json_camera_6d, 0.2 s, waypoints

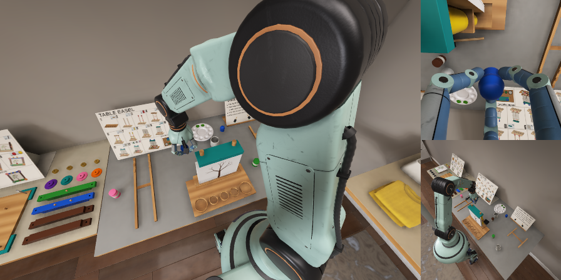R -112 40 619, 1 60 80, -99 -12 10, 26, tips 0 -20 146, 18 10 146, -19 11 146. Base. Head -17 53. Camera 1562, 0 -61 -79
{"arm": {"position": [-0.112, 0.040, 0.619], "rotation": [-0.155, 0.791, -0.592, -0.988, -0.116, 0.104], "gripper": 0.026, "thumb": [0.000, -0.020, 0.146], "index": [0.018, 0.010, 0.146], "middle": [-0.019, 0.011, 0.146]}, "base": [0.000, 0.000, 0.000], "head": [-0.300, 0.918]}

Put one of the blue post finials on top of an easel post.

{"arm": {"position": [-0.082, 0.016, 0.568], "rotation": [-0.161, 0.789, -0.593, -0.987, -0.120, 0.108], "gripper": 0.011, "thumb": [0.000, -0.011, 0.142], "index": [0.008, 0.004, 0.142], "middle": [-0.008, 0.005, 0.141]}, "base": [0.000, 0.000, 0.000], "head": [-0.299, 0.918]}
